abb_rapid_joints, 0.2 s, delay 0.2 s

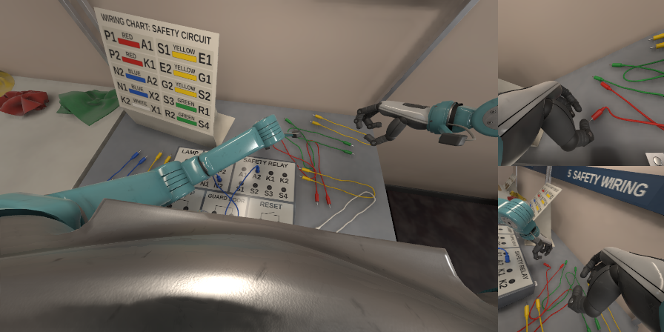R joints 70 79 -78 115 101 -36 0, 429 -258 1049, -7 35 -93, 85 51 13, 10, tips 18 29 106, 18 65 108, 7 43 75. L joints 35 1 -54 85 -7 -90 79, 483 3 878, 0 -12 -99, -91 -41 5, 9, tips 18 -30 106, 18 -65 108, 6 -43 74. Torso joints 390. Base. Camera 104 9 1425, 44 6 -90, 14 -99 0
T_ROB_R: MoveAbsJ [69.8,79.1,-78.3,115.2,101.0,-35.8,-0.2], vmax, fine, tool0;
T_ROB_R: g_MoveTo 10.3;
T_ROB_R: Set_thumb [17.5,28.9,106.0];
T_ROB_R: Set_index [18.0,65.0,107.5];
T_ROB_R: Set_middle [6.5,43.4,74.6];
T_ROB_L: MoveAbsJ [35.1,0.6,-54.4,84.9,-6.8,-89.9,79.1], vmax, fine, tool0;
T_ROB_L: g_MoveTo 9.4;
T_ROB_L: Set_thumb [17.6,-29.6,106.4];
T_ROB_L: Set_index [17.9,-64.6,107.6];
T_ROB_L: Set_middle [6.1,-43.4,74.5];
Set_torso [389.6];
Set_base [0.0,0.0,0.0];

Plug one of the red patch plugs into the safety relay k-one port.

T_ROB_R: MoveAbsJ [69.8,79.2,-78.2,115.3,101.0,-35.9,-0.2], vmax, fine, tool0;
T_ROB_R: g_MoveTo 10.4;
T_ROB_R: Set_thumb [17.5,28.7,106.1];
T_ROB_R: Set_middle [6.5,43.4,74.8];
T_ROB_L: MoveAbsJ [41.2,-2.7,-60.4,72.1,-6.3,-91.3,85.1], vmax, fine, tool0;
T_ROB_L: g_MoveTo 9.5;
T_ROB_L: Set_thumb [17.8,-29.2,106.3];
T_ROB_L: Set_index [17.8,-64.6,107.5];
T_ROB_L: Set_middle [6.1,-43.4,74.6];
Set_base [0.1,0.1,0.0];
